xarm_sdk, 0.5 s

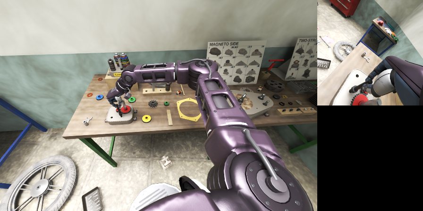R 548 -33 128, 0 3 -100, 49 87 2, 0, tips 12 29 105, 13 47 106, 6 38 53, -8 36 47, -18 36 43. Base. Head -29 49. Camera 120 -39 556, 58 -31 -75, -48 -88 0
arm.set_servo_cartesian([548.4, -33.4, 127.5, 178.8, -0.9, 150.5])
arm.set_gripper_position(2)
arm.move_thumb(12.4, 29.4, 104.5)
arm.move_index(13.4, 46.6, 105.8)
arm.move_middle(5.6, 37.8, 53.0)
arm.move_ring(-8.1, 35.8, 47.0)
arm.move_little(-18.3, 35.5, 42.7)
base.move(0.0, 0.0, 0.0)
head.move(-28.5, 48.7)

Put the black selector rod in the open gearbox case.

arm.set_servo_cartesian([547.7, -31.7, 108.9, 178.8, 0.0, 150.5])
arm.set_gripper_position(0)
arm.move_thumb(15.4, 44.4, 99.5)
arm.move_index(15.8, 32.4, 100.2)
arm.move_middle(5.6, 37.8, 52.8)
arm.move_ring(-8.2, 35.5, 47.2)
arm.move_little(-18.1, 35.5, 42.6)
